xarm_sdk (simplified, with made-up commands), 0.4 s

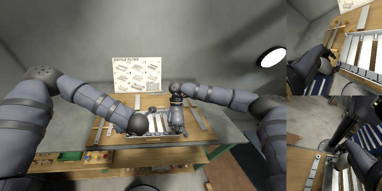R 409 -193 929, -5 -19 -98, -97 24 0, 16, tips 16 25 124, 16 68 126, 7 44 68, -10 41 60, -22 40 55. L 394 81 928, 0 0 -100, -69 -72 0, 15, tips 16 -25 124, 16 -68 126, 7 -43 69, -10 -41 61, -22 -40 55. Base. Camera 135 1 1401, 76 0 -65, -1 -100 0
right.set_servo_cartesian([408.8, -193.0, 929.4, 180.0, -11.4, -103.9])
right.set_gripper_position(138)
right.move_thumb(16.3, 25.4, 124.4)
right.move_index(16.4, 68.0, 125.7)
right.move_middle(6.6, 44.1, 68.4)
right.move_ring(-9.7, 40.6, 60.4)
right.move_little(-21.9, 39.7, 54.8)
left.set_servo_cartesian([394.4, 81.0, 928.5, 179.8, 0.1, -43.7])
left.set_gripper_position(133)
left.move_thumb(16.1, -25.4, 124.4)
left.move_index(16.4, -68.1, 125.7)
left.move_middle(6.5, -42.9, 68.9)
left.move_ring(-9.9, -41.1, 60.8)
left.move_little(-21.7, -40.0, 55.2)
base.move(0.0, 0.0, 0.0)

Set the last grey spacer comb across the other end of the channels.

right.set_servo_cartesian([476.4, -210.9, 948.6, 179.8, -2.1, -127.5])
right.set_gripper_position(135)
right.move_thumb(15.3, 25.4, 124.4)
right.move_index(15.7, 67.8, 125.8)
right.move_middle(6.6, 43.5, 73.4)
right.move_ring(-9.7, 41.0, 63.8)
right.move_little(-21.6, 39.5, 58.1)
left.set_servo_cartesian([395.5, -4.2, 949.3, 179.8, -3.0, -60.0])
left.move_thumb(15.8, -25.4, 124.4)
left.move_index(15.1, -68.3, 125.7)
left.move_middle(6.5, -43.4, 73.8)
left.move_ring(-9.9, -41.4, 64.0)
left.move_little(-21.5, -40.0, 57.7)
